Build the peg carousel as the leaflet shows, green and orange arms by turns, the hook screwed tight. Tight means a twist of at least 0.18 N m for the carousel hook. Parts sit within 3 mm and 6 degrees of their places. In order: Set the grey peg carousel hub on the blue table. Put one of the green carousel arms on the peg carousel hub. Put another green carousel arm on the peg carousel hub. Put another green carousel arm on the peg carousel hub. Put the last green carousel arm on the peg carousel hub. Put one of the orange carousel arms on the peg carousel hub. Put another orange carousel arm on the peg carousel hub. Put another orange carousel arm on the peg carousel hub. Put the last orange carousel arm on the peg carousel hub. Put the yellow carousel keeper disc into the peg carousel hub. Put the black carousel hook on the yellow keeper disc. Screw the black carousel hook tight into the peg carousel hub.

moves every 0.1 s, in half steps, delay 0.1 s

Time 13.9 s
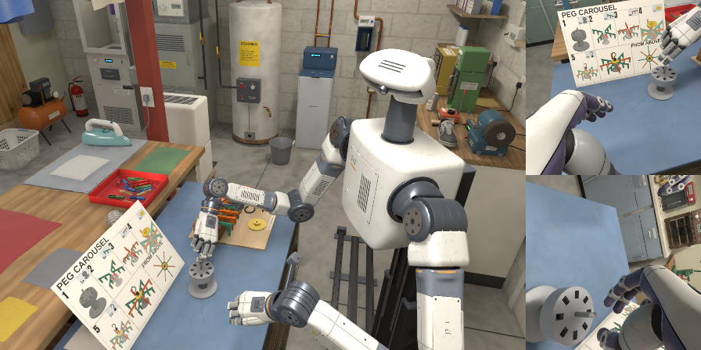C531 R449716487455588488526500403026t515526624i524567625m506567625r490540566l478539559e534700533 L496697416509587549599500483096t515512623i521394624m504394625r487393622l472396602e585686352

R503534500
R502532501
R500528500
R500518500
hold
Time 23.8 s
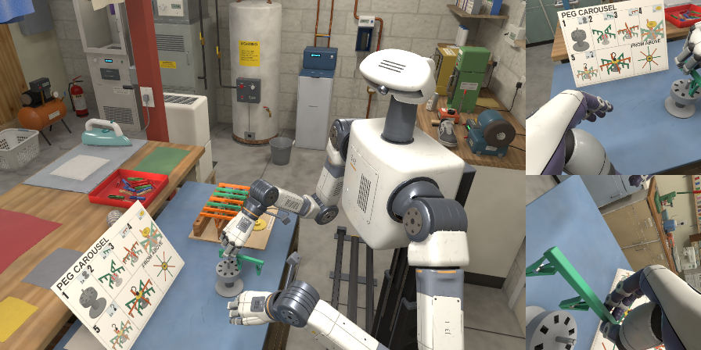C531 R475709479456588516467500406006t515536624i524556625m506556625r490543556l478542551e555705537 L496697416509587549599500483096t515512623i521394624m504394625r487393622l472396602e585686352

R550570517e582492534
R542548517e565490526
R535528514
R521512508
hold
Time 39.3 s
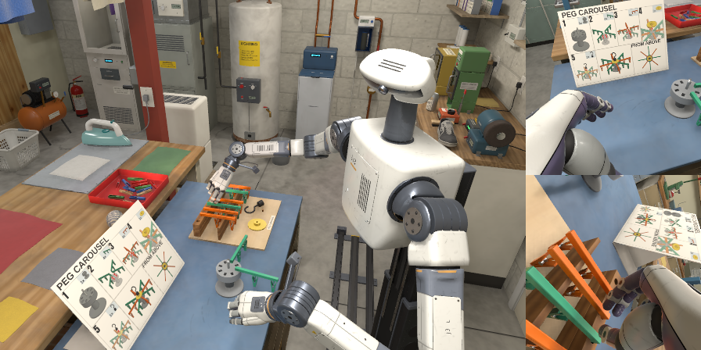C531 R451725584455589511478500403017t515531624i523563625m506563625r490540566l478539560e554668589 L496697416509587549599500483096t515512623i521394624m504394625r487393622l472396602e585686352

hold
hold
hold
R500514500
R500526500
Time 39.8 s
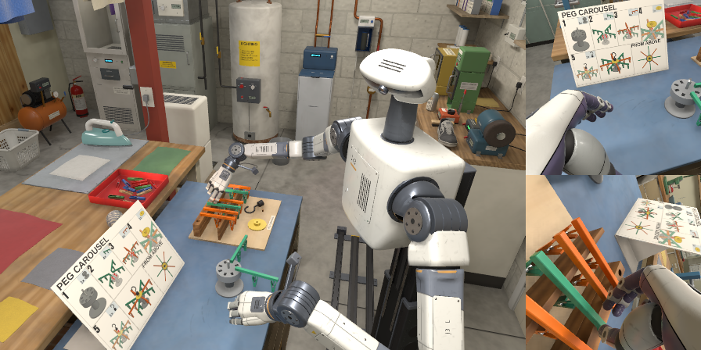C531 R451727586455588511476500403017t515531624i523563625m506563625r490540566l478539560e553669588 L496697416509587549599500483096t515512623i521394624m504394625r487393622l472396602e585686352

R500532500
R500528500
R500518500
hold
hold
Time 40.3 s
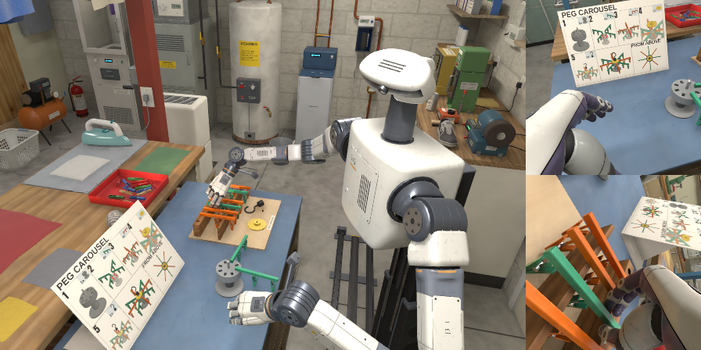C531 R451733586455588511476500403017t515531624i523563625m506563625r490540566l478539560e551672586 L496697416509587549599500483096t515512623i521394624m504394625r487393622l472396602e585686352

hold
Rt500505500i500496500m500495500
hold
Rt500505500i500495500m500495500
Rt500505500i500495500m500495500
Rt501500500i500495500m500499500
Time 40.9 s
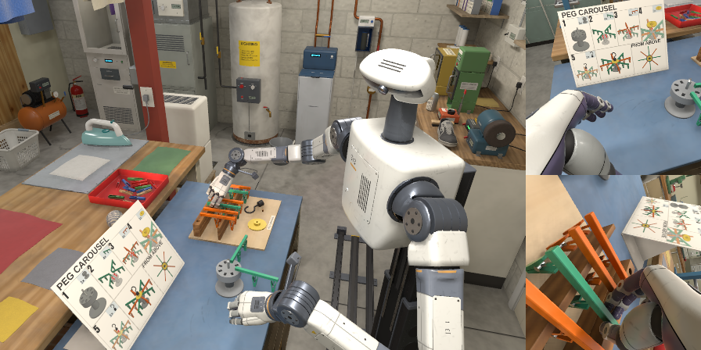C531 R451734586455588511476500403008t515535625i523558626m506558626r490540566l478539560e551672586 L496697416509587549599500483096t515512623i521394624m504394625r487393622l472396602e585686352

Rt501503499i500499500m500498499
Rt501509497i499498499m500497498r500501499l501500499
Rt501515495i499496498m500495497r500500497l501500497
Ri499495497m500494497
Ri499493497m500493497r500500497l501500497
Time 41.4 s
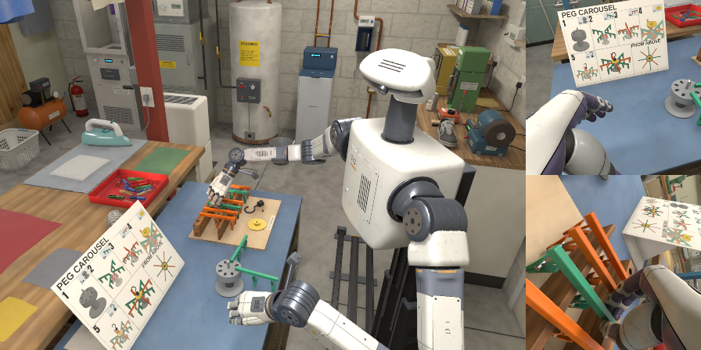C531 R451734586455588511476500403006t515536624i523557626m506557625r490540564l479540558e551672586 L496697416509587549599500483096t515512623i521394624m504394625r487393622l472396602e585686352

R500486500r500500497l500500498
R500462500l500500498
R500434497500502500500t501513496r500500497l500500498
R501410488e520456533
R505404464498506499500i499494498r500501497l500501498e526452535
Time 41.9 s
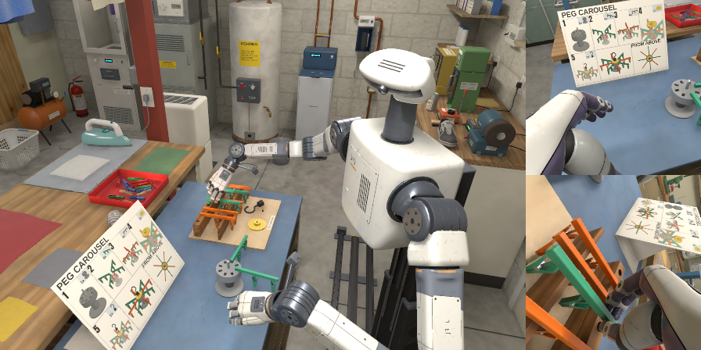C531 R451727586455588512476500403005t515536624i524557625m507557625r490540560l479540555e553670588 L496697416509587549599500483096t515512623i521394624m504394625r487393622l472396602e585686352

R509414427497510498500
R516438392495514496500
R517460370495516496500r500501499l500501498
R520478360494522495500
R519488357492526494500
